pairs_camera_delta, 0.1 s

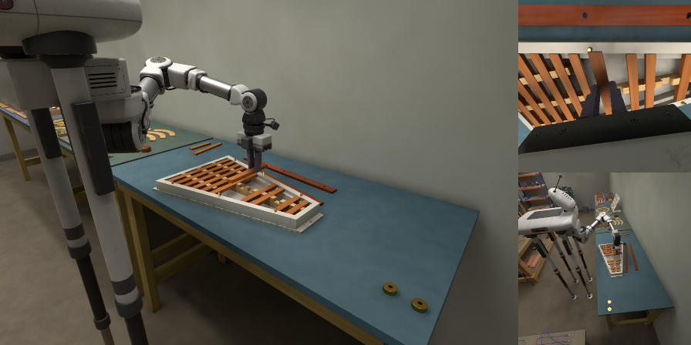R -16 -16 994, 0 92 40, 76 26 -60, 18. Base. Camera 468, -1 -92 -39

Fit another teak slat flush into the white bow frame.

position x=+7 y=+28 z=-15 rotation rx=-0.3 ry=+0.0 rz=-0.1 grip=-18 | base forward=+0 left=+0 turn_left=+0.0
